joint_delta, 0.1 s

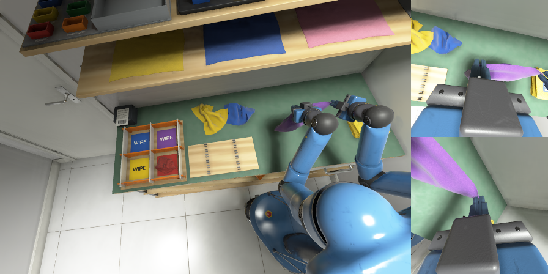R joints -25 11 138 -18 -107 -53, 508 -89 275, 69 0 -72, 66 -41 63, 2. L joints -26 12 138 -18 -108 13, 509 84 279, 69 0 -72, 0 -100 0, 3. Torso joints 647. Base. Camera 112 444 1044, 39 6 -92, -11 -99 -11

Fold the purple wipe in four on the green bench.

R500500500500500500501 L500500500500500501498 B500500500
